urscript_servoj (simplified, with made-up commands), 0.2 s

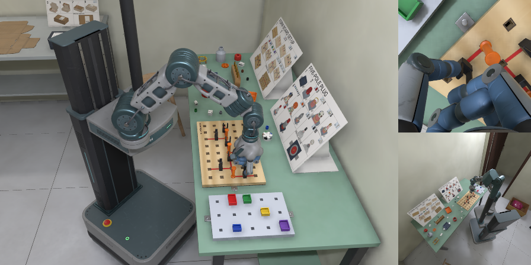R joints 39 -71 37 96 0 47 -99, 544 121 67, 0 0 -100, -66 75 0, 21, tips 0 -20 156, -15 0 129, 0 20 156, 23 0 97. Torso joints 578. Base. Camera 934 -705 1042, -45 60 -66, 80 60 1
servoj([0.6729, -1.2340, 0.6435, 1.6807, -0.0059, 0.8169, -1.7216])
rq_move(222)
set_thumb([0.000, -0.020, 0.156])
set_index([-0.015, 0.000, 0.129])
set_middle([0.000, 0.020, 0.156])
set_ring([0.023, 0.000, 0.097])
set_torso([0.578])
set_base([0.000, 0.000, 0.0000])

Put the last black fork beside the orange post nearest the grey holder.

servoj([0.6730, -1.2342, 0.6441, 1.6810, -0.0057, 0.8161, -1.7217])
rq_move(207)
set_thumb([0.000, -0.031, 0.156])
set_index([-0.017, 0.000, 0.127])
set_middle([0.000, 0.026, 0.155])
set_ring([0.023, 0.000, 0.099])
set_base([0.000, 0.000, -0.0001])
